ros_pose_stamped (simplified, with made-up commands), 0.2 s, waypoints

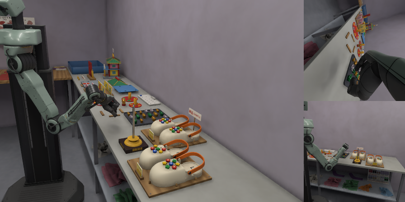R 196 532 101, 3 64 -77, -100 8 3, 13, tips 22 34 129, 23 79 131, 8 52 90, -13 49 80. Base. Camera 1562 381 667, -91 25 -33, 25 97 4
pose: {position: {x: 0.1964, y: 0.5315, z: 0.1012}, orientation: {x: -0.634, y: 0.695, z: 0.241, w: 0.239}}
gripper: {position: 0.0127}
thumb: {thumb_x: 0.0224, thumb_y: 0.0339, thumb_z: 0.1289}
index: {index_x: 0.0233, index_y: 0.0793, index_z: 0.1306}
middle: {middle_x: 0.0078, middle_y: 0.0521, middle_z: 0.0896}
ring: {ring_x: -0.0134, ring_y: 0.0486, ring_z: 0.0797}
base: {forward: 0.0000, left: 0.0000, turn_left: 0.000}

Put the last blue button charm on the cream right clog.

pose: {position: {x: 0.1962, y: 0.5318, z: 0.1012}, orientation: {x: -0.634, y: 0.695, z: 0.241, w: 0.239}}
thumb: {thumb_x: 0.0224, thumb_y: 0.0339, thumb_z: 0.1292}
index: {index_x: 0.0231, index_y: 0.0790, index_z: 0.1300}
middle: {middle_x: 0.0078, middle_y: 0.0521, middle_z: 0.0898}
ring: {ring_x: -0.0134, ring_y: 0.0483, ring_z: 0.0804}
base: {forward: -0.0536, left: -0.0003, turn_left: 0.011}
